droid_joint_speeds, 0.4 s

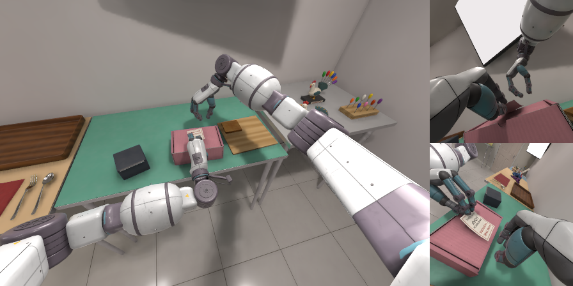R joints 91 20 -56 57 91 -83 -65, 869 -50 146, 0 -1 -100, -7 100 -1, 19, tips 21 38 153, 30 78 155, 6 78 155. L joints 67 29 -85 110 -56 -90 102, 715 -1 126, 91 5 -42, -40 -19 -89, 0, tips 22 -47 153, 30 -64 155, 6 -65 155. Torso joints 473. Base. Head -8 46. Camera 200 -11 636, 69 -10 -72, -14 -99 0

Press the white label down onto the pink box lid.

[-0.11, 0.09, -0.01, 0.37, -0.11, 0.16, 0.19, 0.84, 0.000, 0.000, 0.000, 0.000, 0.000, 0.000, 0.000, 0.000, 0.000, 0.00, 0.00, 0.00, 0.00, 0.00, 0.00, 0.00, 1.00, 0.000, 0.000, 0.000, 0.000, 0.000, 0.000, 0.000, 0.000, 0.000, 0.000, 0.000, 0.000, 0.000, 0.00, 0.00]
